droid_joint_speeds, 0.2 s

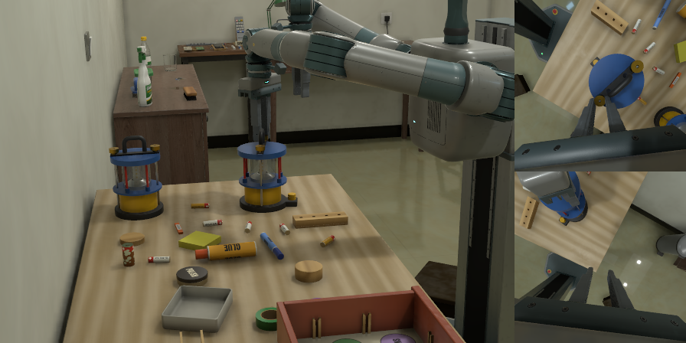R joints 130 63 -99 134 -59 97 62, 383 -300 267, 0 0 -100, 16 -99 0, 35. L joints 106 -5 -93 79 107 -88 27, 548 -166 182, -1 0 -100, 84 55 -1, 23. Torso joints 615. Base. Camera 1109 1728 688, -26 -92 -30, -96 28 -3

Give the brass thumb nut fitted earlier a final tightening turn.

[0.00, 0.00, 0.00, 0.00, 0.00, 0.00, 0.00, 0.73, -0.07, 0.00, 0.08, -0.02, -0.04, -0.08, -0.72, 0.91, 0.000, 0.000, 0.000, 0.00]
